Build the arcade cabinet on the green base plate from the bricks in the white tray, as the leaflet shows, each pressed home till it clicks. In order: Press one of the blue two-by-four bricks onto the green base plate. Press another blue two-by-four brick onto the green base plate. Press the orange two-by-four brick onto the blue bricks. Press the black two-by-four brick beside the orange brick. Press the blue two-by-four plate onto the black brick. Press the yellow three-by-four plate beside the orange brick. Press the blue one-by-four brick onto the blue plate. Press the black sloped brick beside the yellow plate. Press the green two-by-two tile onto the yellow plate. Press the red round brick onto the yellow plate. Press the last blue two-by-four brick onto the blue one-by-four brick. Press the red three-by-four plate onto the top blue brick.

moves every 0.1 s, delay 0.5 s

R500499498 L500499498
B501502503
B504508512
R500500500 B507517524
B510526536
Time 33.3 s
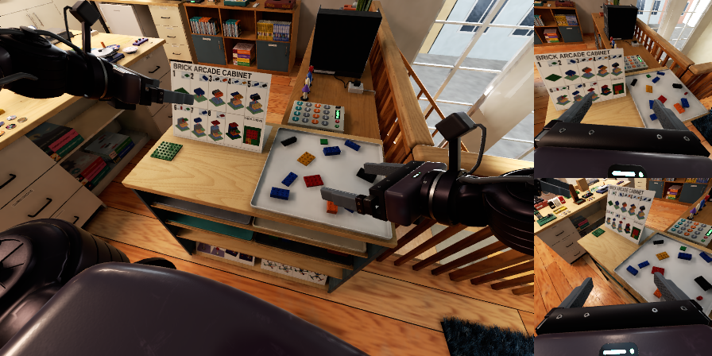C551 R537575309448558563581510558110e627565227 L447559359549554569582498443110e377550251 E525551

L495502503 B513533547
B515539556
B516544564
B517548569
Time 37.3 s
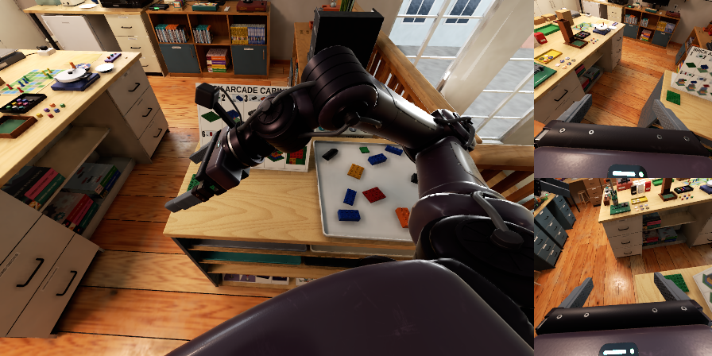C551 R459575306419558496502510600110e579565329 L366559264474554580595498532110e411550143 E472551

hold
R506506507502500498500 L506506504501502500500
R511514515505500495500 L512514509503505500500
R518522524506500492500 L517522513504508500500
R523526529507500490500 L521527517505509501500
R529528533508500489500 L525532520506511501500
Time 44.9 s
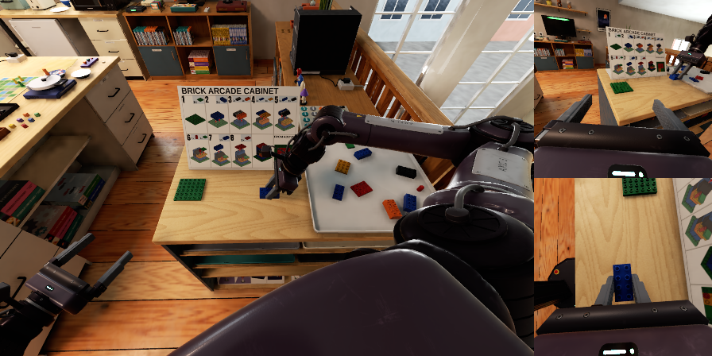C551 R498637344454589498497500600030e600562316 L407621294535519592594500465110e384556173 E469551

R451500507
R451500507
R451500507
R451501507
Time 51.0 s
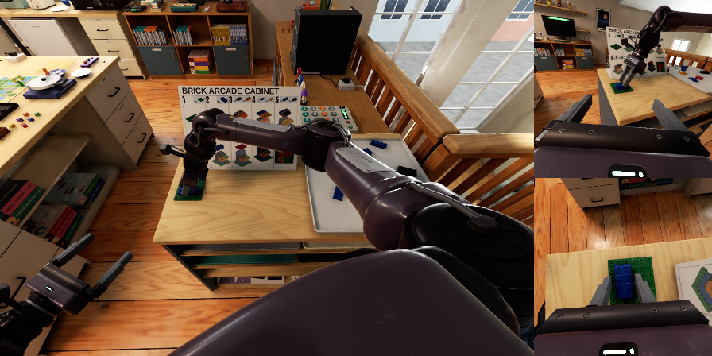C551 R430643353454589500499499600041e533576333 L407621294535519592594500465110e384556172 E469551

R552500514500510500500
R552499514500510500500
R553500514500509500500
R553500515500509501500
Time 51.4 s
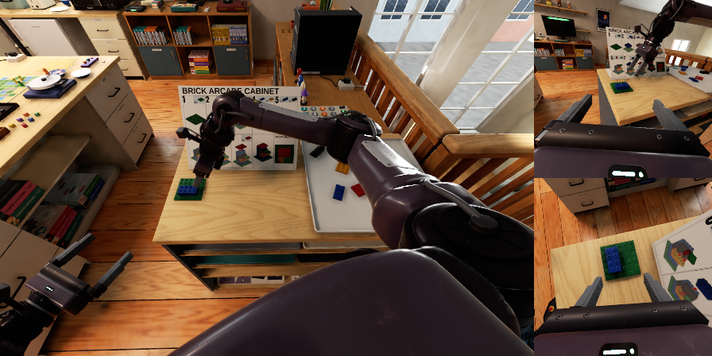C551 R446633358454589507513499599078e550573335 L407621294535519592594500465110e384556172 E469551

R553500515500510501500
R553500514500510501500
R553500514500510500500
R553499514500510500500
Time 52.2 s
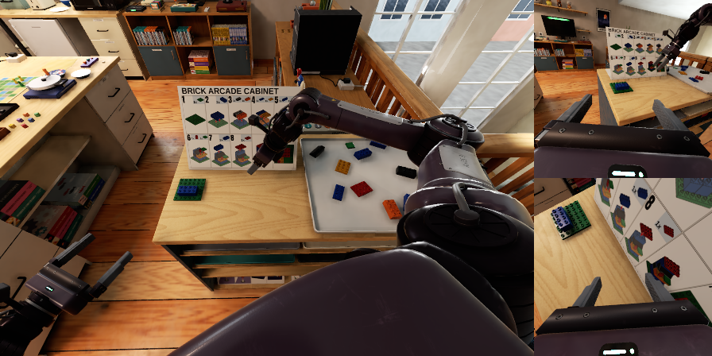C551 R492633372457588521542499591078e589567324 L407621294535519592594500465110e384556172 E469551

R553500514500510500500
R553499514500510501500
R553499514501510501500
R553500513501510500500
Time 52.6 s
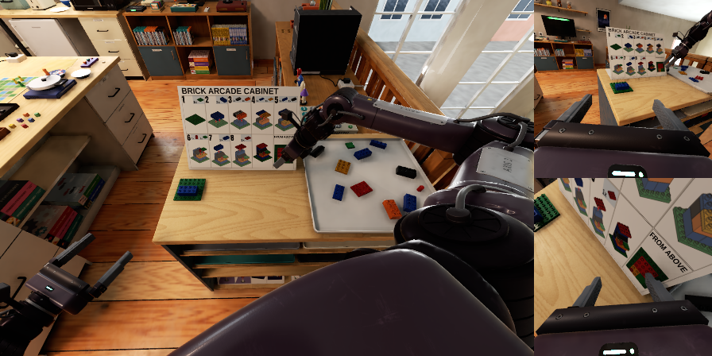C551 R516633379460587527556500583078e602560315 L407621294535519592594500465110e384556173 E469551

R553499513500510500500
R553499513500510500500
R553500514501510500500
R553500514501510500500
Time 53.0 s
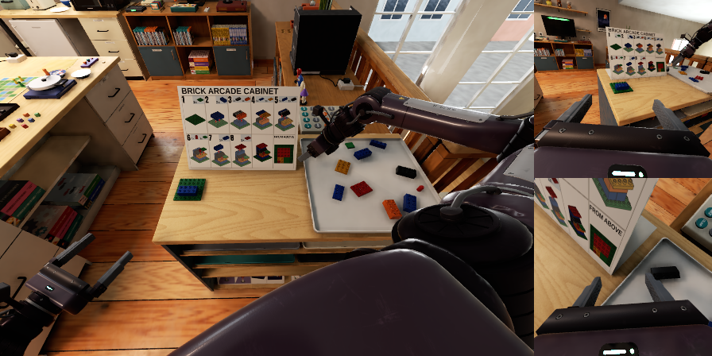C551 R539633386464587534568500573078e609552306 L407621294535519592594500465110e383556173 E469551

R553500513501510500500e502501497
R552502513501509500500
R546506512501509501500
R540511509500508500500
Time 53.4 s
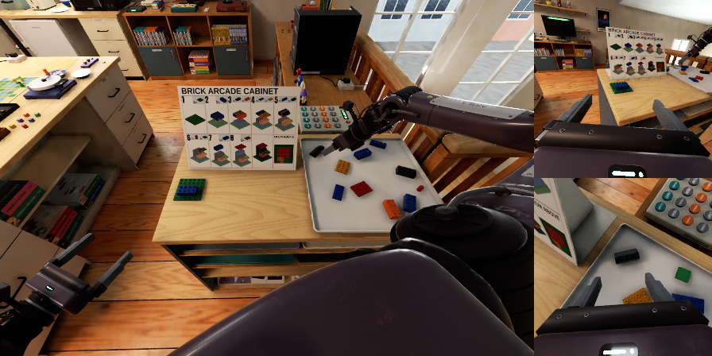C551 R563633393469587539579500562078e612546301 L407621294535519592594500465110e383556173 E469551

R525515505500506500500
R511516502501503500500
R503510500
hold
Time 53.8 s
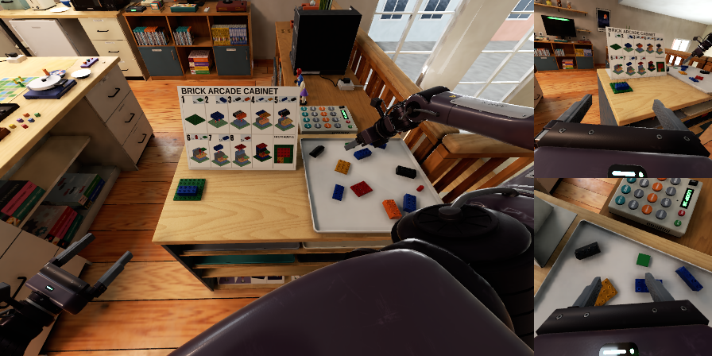C551 R586633400475586544587500550078e613545299 L407621294535519592594500465110e383556173 E469551

hold
hold
hold
hold
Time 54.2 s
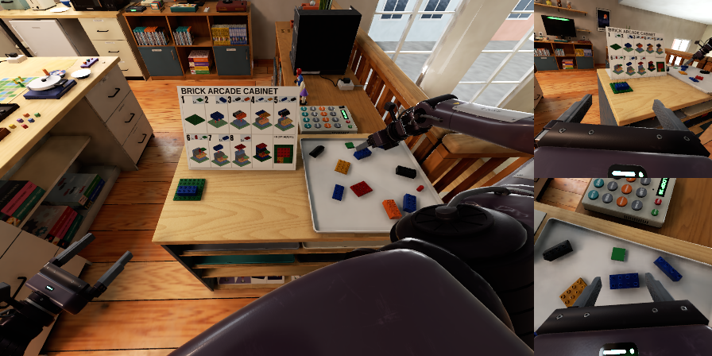C551 R598640404478586547591500542078e612548302 L407621294535519592594500465110e383556173 E469551

R498498498
hold
hold
R499499499
hold
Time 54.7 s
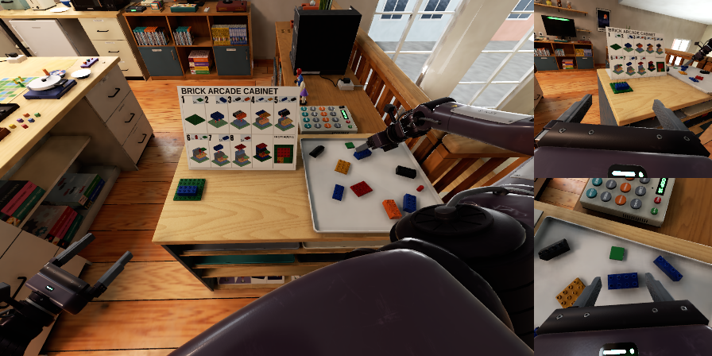C551 R598641404479586547591500542078e612548302 L407621294535519592594500465110e383556173 E469551

R500504499
R500513500500501500500
R499519500
R498517500
R499512499
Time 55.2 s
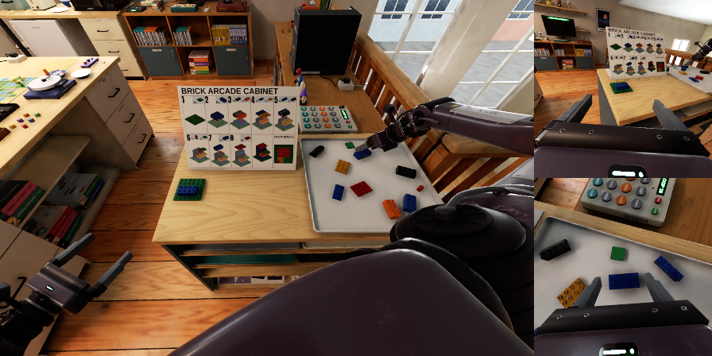C551 R598641404479586547591500542078e612548302 L407621294535519592594500465110e383556173 E469551

hold
hold
R500498499
R500499499500500500460
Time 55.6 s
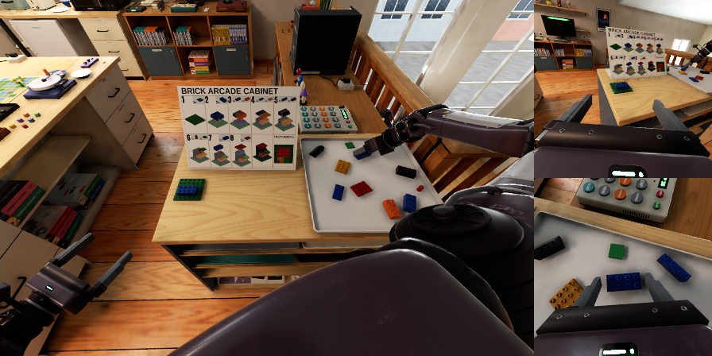C551 R597647404479586547591500541078e611550304 L407621294535519592594500465110e383556173 E469551

R499499499500500500460
R499499499500500500460
hold
hold
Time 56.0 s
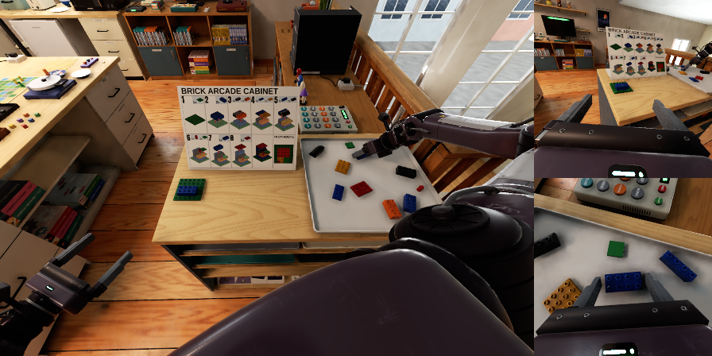C551 R597649404479586547591500541078e610552305 L407621294535519592594500465110e383556173 E469551

R500498498500500500460
R500498498500500500490
R500498499500500500490
R500499499500500500490
hold
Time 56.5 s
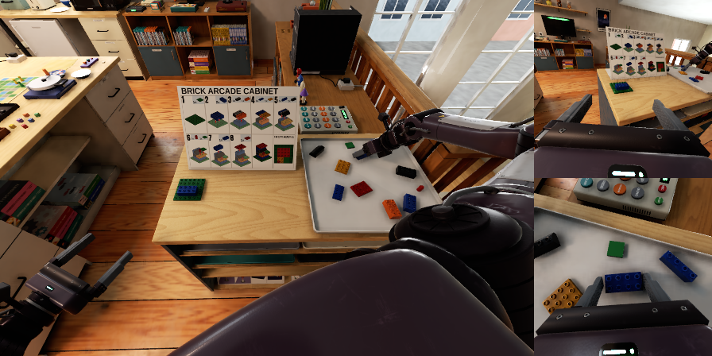C551 R597650404479586547591500541064e610552305 L407621294535519592594500465110e383556173 E469551

hold
hold
hold
hold
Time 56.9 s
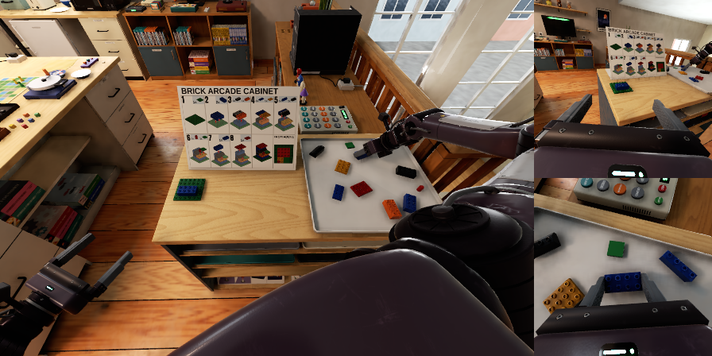C551 R597649404479586547591500541062e610552305 L407621294535519592594500465110e383556173 E469551

R499485499
R496472498
R483469492500502500500
R467473487500503500500
R456481485500503500500
R451490483500503500500
R450496482500504500500
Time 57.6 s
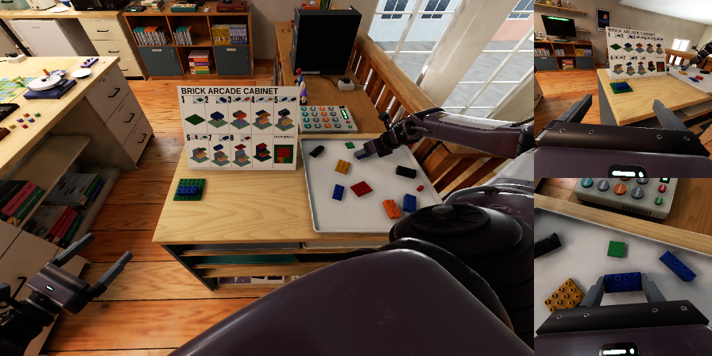C551 R597647404479586547591500541062e610551304 L407621294535519592594500465110e383556173 E469551

R449498482500504500500
R449499482500503500500
R449498483500503500500
R449498482500503500500
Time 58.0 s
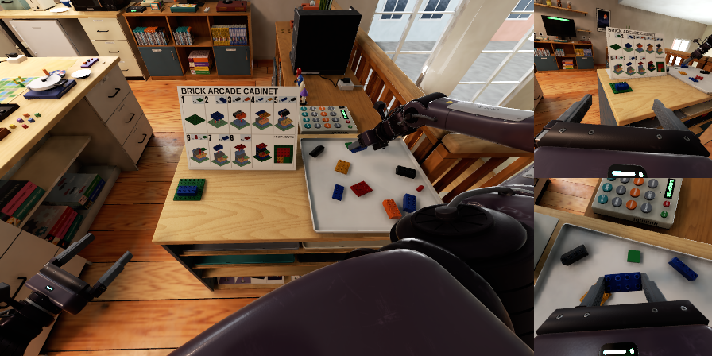C551 R585636400481586548593500537062e613545299 L407621294535519592594500465110e383556173 E469551

R449499483500503500500
R449499484500503500500
R448499484500504500500
R448499485500504500500e476523529
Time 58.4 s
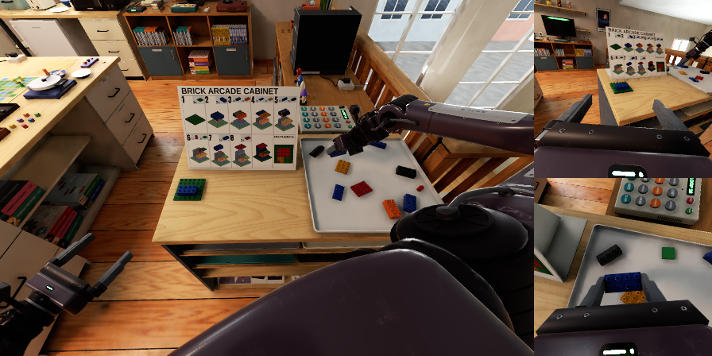C551 R562635392484586549595500532062e612546300 L407621294535519592594500465110e383556173 E469551

R449499486500503500500e470525529
R448497487500503500500e464526530
R449500485500504500500e458524530
R448498488500504500500e452523529
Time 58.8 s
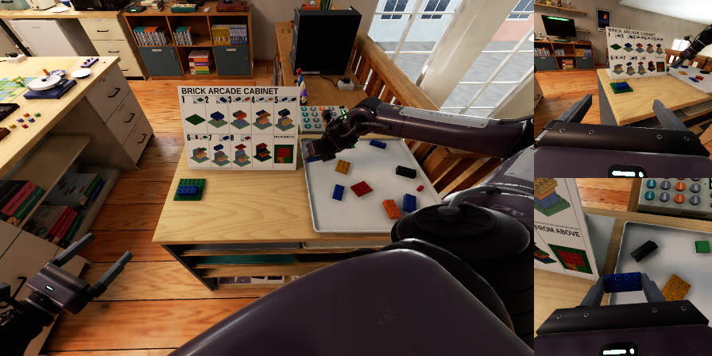C551 R540635384486586549596500527062e608554308 L407621294535519592594500465110e383556173 E469551

R448499488500504500500e447517527
R447499489500503500500e444503526
R447499490500503500500e442492524
R448499491500504500500e440485520
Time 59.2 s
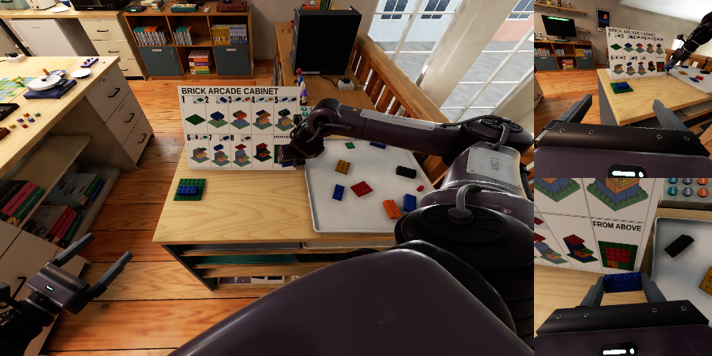C551 R517635378489586550598500522062e595565320 L407621294535519592594500465110e384556173 E469551

R449499491500504500500e438482514
R448498491500503500500e438477509
R448498491500503500500e437478502
R448498492500504501500e437478495
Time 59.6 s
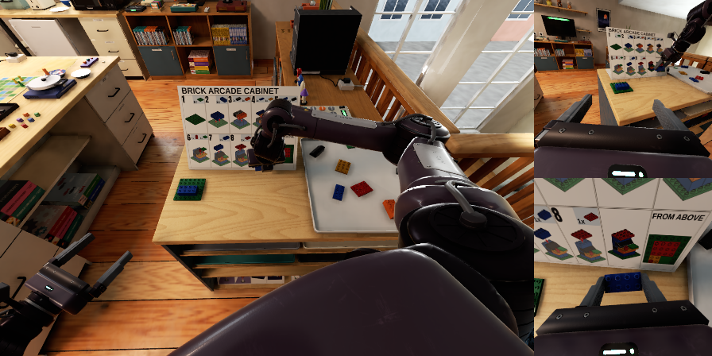C551 R493634373492586551599500517062e573570331 L407621294535519592594500465110e384556172 E469551

R449499492500503501500e438477488
R449500493500503500500e436479482
R450501493500503500500e439490474
R455505493500503501500e448502472
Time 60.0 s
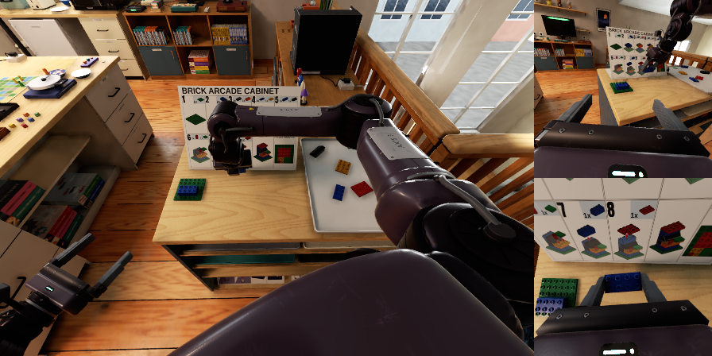C551 R470634369495586551599499511062e546562338 L407621294535519592594500465110e384556172 E469551

R464510494500502501500e459511474
R479514497500501501500
R493515498
R500509499
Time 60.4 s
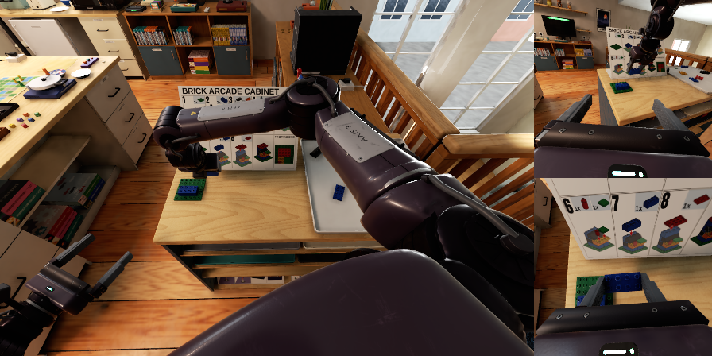C551 R447635366498586551600499505062e518552332 L407621294535519592594500465110e384556172 E469551

R502503499501500500500
hold
hold
hold
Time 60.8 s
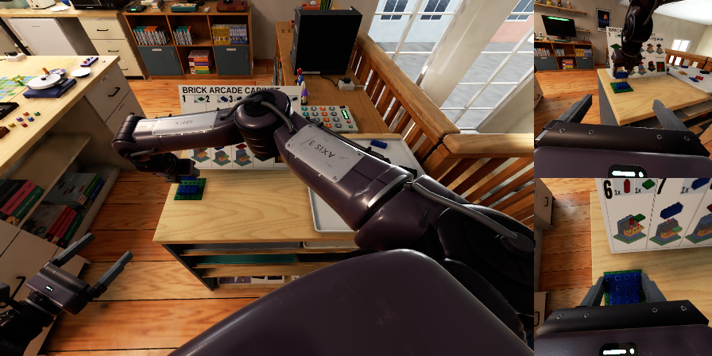C551 R431638364500586551600499502062e501555322 L408621294535519592594500465110e385556172 E469551

hold
R503500500
R505500500
hold
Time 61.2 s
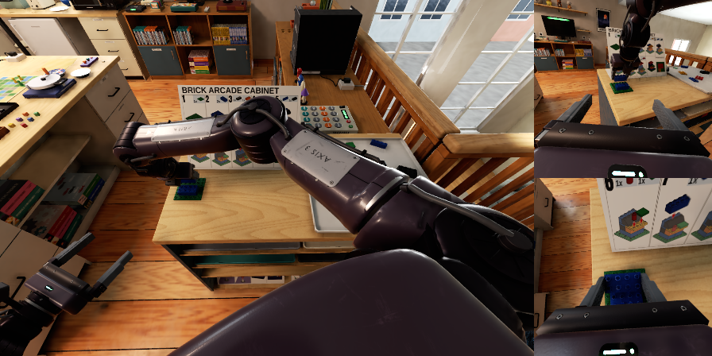C551 R430641363499586552600500501062e500556321 L408620294535519592594500465110e385556172 E469551

hold
hold
hold
hold
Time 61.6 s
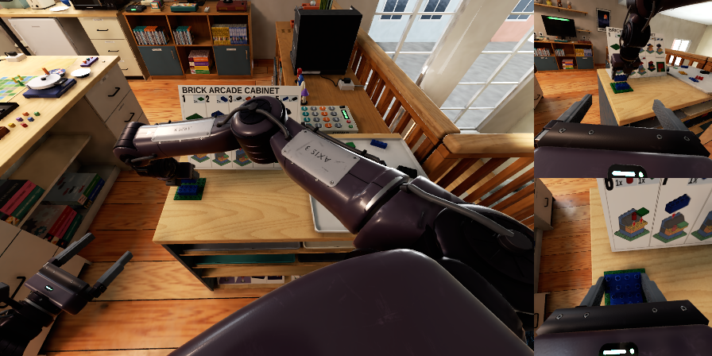C551 R430641363500586552600500501062e500556321 L408621294535519592594500465110e385556172 E469551

hold
R502505499
R502511499
R502512498
R502510498499500501500
R501506498
R502504499
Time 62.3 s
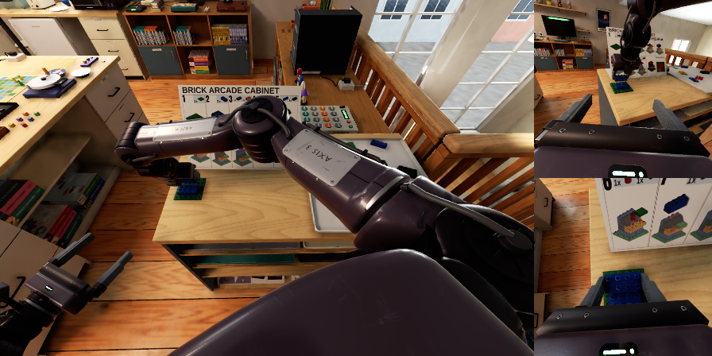C551 R430641363500586552600500501062e500556321 L408621294535519592594500465110e385556172 E469551

R502503499
R501503499
R501506498
R501510498499500500500
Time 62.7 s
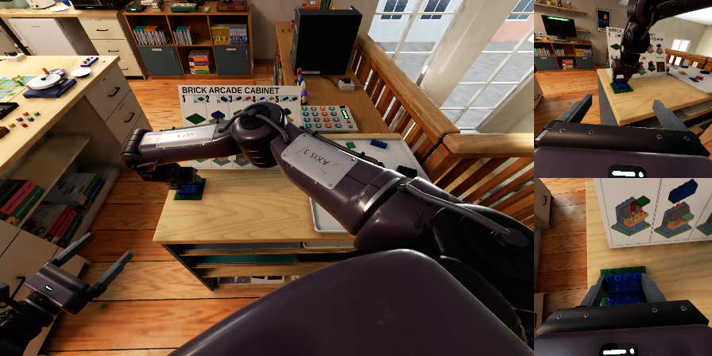C551 R431646363499586551600500501062e500559321 L408621294535519592594500465110e385556172 E469551

R501514497497500500500
R501518496
R501516496497500500500
hold
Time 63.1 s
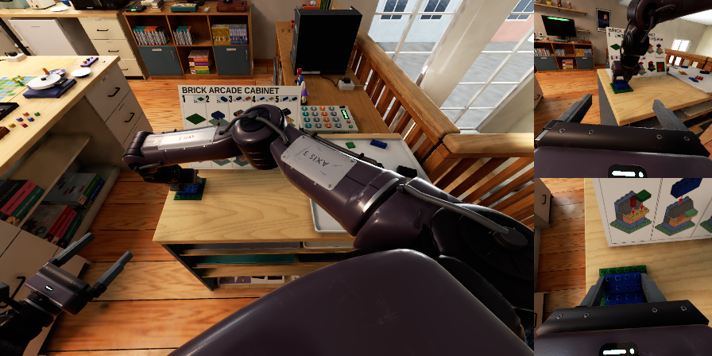C551 R431647363499586551600500501062e500560321 L407620294535519592594500465110e385556172 E469551

hold
hold
hold
R502508498498500500500
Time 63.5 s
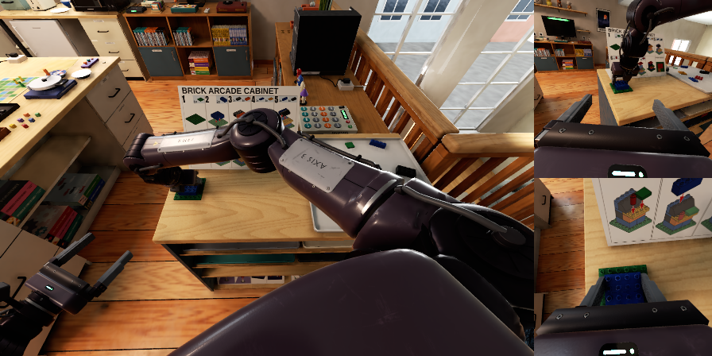C551 R430649364499586552600500501062e498561320 L407621295535519592594500465110e384556174 E469551

R502502499499500500511
R502501499
R502500499
hold
R502500499500500500500
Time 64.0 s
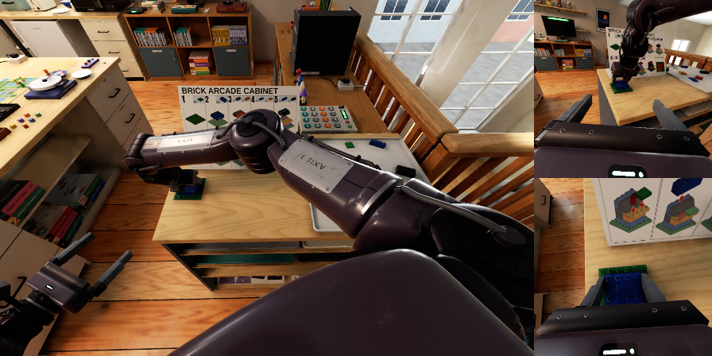C551 R430648364499586552600500501062e498561320 L407621295535519592594500465110e383556174 E469551

hold
hold
hold
R502486499
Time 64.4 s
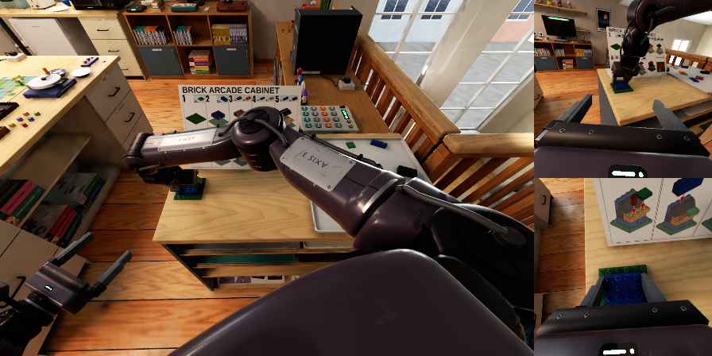C551 R430648363499586552600500501064e500561320 L407620294535519592594500465110e385556172 E469551

R505472499500500500473
R517466497499500500500
R531468495e529473521 Le500501503
R544477494499500501500e536468522
R552488492498500500500e539466518
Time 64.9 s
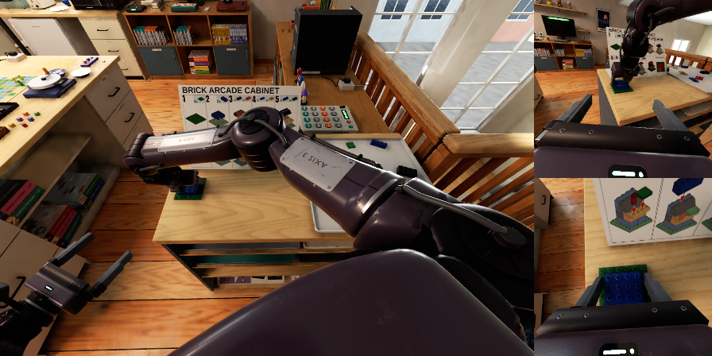C551 R431648363500586551600500501073e500561320 L408620294535519592594500465110e385556172 E469551

R556496491e540471514
R557499490498500499500
R557501490
R557501492498499500500
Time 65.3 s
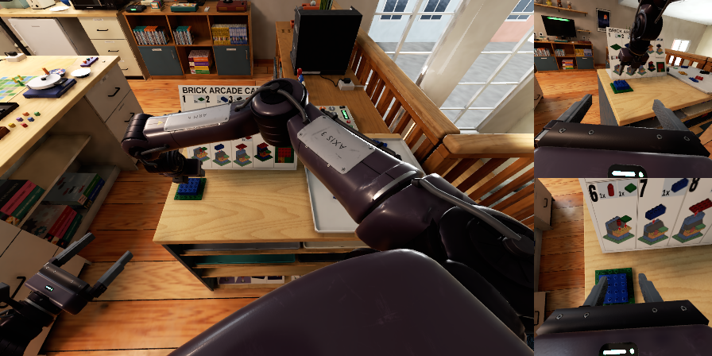C551 R440634362499586551600501502048e508552327 L408621294535519592594500465110e385556172 E469551

R557501491
R556501491498500500500
R555501491498500499500e549496497
R555500491
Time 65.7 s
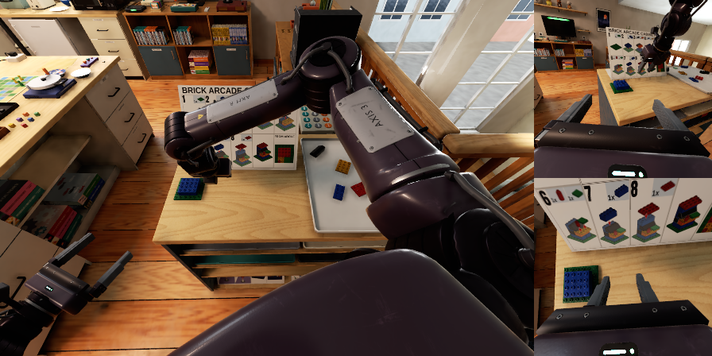C551 R463632358499587549600500502046e527540335 L407621294535519592594500465110e385556172 E469551

R555500491499500500500
R556501491498500500500
R556500492
R556500492499499499500
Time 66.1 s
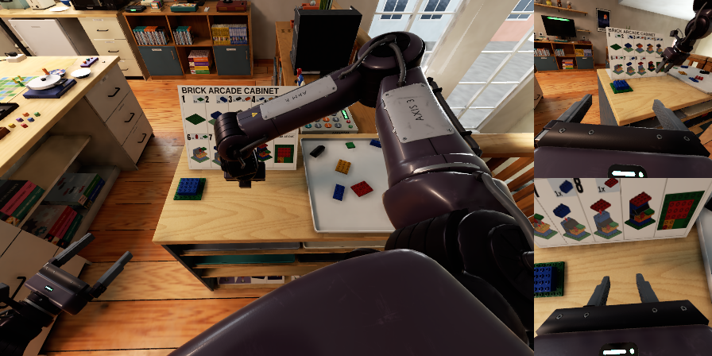C551 R488633355498588547600501503046e550539337 L407621294535519592594500465110e384556172 E469551

R555500491498499499500
R555501490
R554501490499500500500
R555500491499500500500e543529424
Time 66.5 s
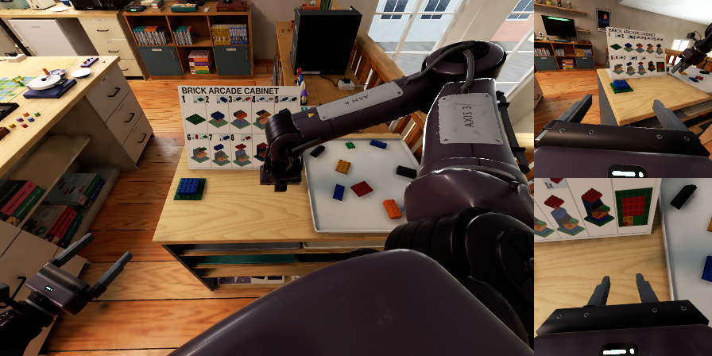C551 R512633351498589545600501503046e576540332 L407621294535519592594500465110e384556172 E469551

R556500491e530525420
R557500491499500499500e518522422
R555500491498499500500e508519427
R555501490e500512435
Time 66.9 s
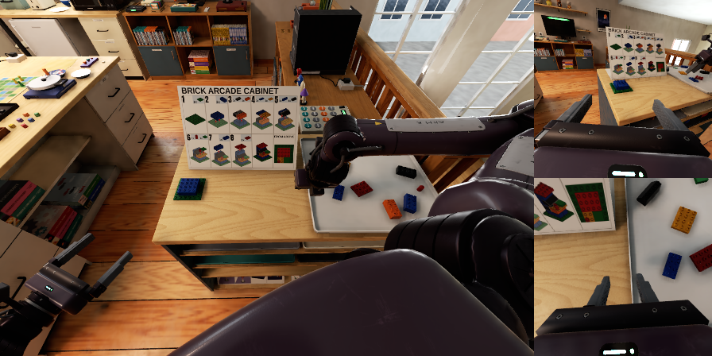C551 R536633348498590543600500505046e605550311 L407621294535519592594500465110e384556172 E469551

R554501490499500499500e498499446
R554500490499500499500e496489456
R555500491499500500500e494490463
R553503491499499500500e494487473
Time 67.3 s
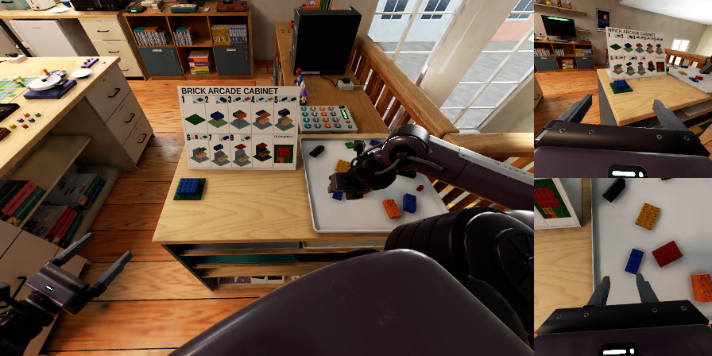C551 R560633345497591541600501505046e620563276 L407621295535519592594500465110e383557173 E469551

R549508492499499500500e497477484
R542511493499500499500e499479491
R527515495e500486498
R512517497500500500500e501488504
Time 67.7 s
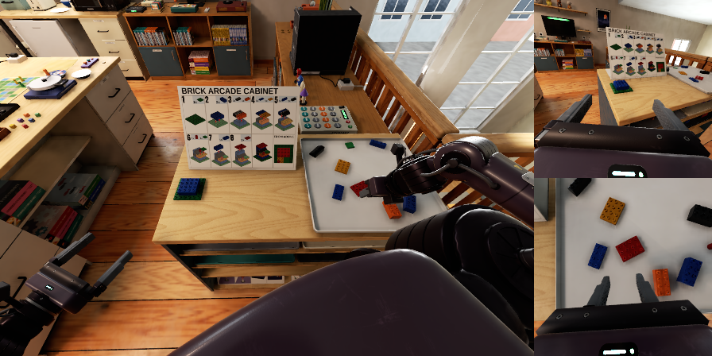C551 R584634341497592539600500506046e620563251 L407621295535519592594500465110e383557173 E469551

R504511498
hold
hold
hold
